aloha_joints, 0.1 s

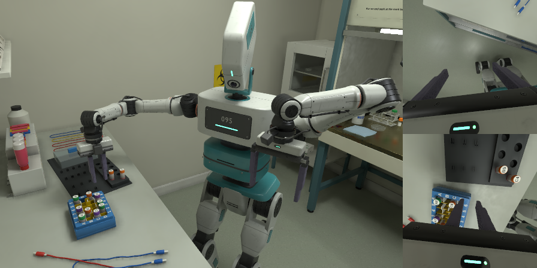R joints 67 72 -60 96 -94 96 -47, 451 -421 116, 4 6 -100, -94 35 -2, 34. L joints -15 128 36 119 -50 85 -135, 342 277 280, 0 0 -100, 0 -100 0, 128. Torso joints 338. Base. Camera 1074 496 781, -76 -50 -41, -56 83 2
[-0.260, 2.240, 0.622, 2.081, -0.876, 1.480, -2.365, 1.00, 1.173, 1.248, -1.040, 1.682, -1.641, 1.678, -0.816, 0.27, 0.338, 0.000, 0.000, 0.000]

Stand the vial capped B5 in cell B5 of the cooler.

[-0.259, 2.240, 0.622, 2.082, -0.877, 1.480, -2.363, 1.00, 1.124, 1.397, -1.032, 1.780, -1.595, 1.658, -0.885, 0.27, 0.338, 0.000, 0.000, 0.000]
